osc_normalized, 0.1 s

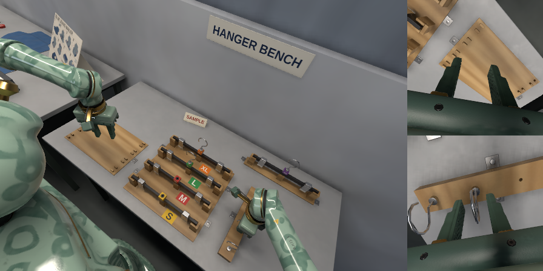R 441 -361 77, 0 0 -100, 100 -2 0, 33. L 374 201 210, 0 0 -100, -50 87 0, 40. Base. Camera 168 -259 751, 60 26 -76, 53 -83 14

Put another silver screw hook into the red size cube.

[0.004, 0.001, -0.048, 0.000, 0.000, 0.000, 0.40, 0.000, 0.000, 0.000, 0.000, 0.000, 0.000, 0.27, 0.000, 0.000, 0.000]
